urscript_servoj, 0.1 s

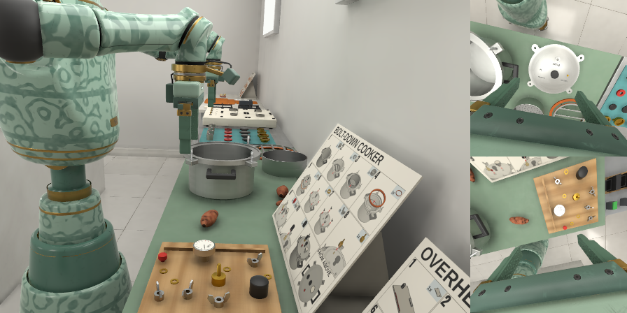R joints 71 66 -69 114 119 -114 84, 409 -327 250, 0 0 -100, -1 -100 0, 110. L joints 65 65 -62 113 120 -118 85, 410 332 248, 0 0 -100, 0 100 0, 110. Torso joints 414. Base. Camera 500 -1059 422, 0 96 -27, 100 1 4
servoj([1.2351, 1.1525, -1.2040, 1.9909, 2.0804, -1.9899, 1.4665]) # right
rq_move(0) # right
servoj([1.1417, 1.1347, -1.0904, 1.9782, 2.0893, -2.0612, 1.4798]) # left
rq_move(0) # left
set_torso([0.414])
set_base([0.000, 0.000, 0.0000])

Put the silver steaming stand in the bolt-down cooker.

servoj([1.2355, 1.1520, -1.2044, 1.9905, 2.0811, -1.9909, 1.4672]) # right
set_base([0.023, 0.055, -0.0656])
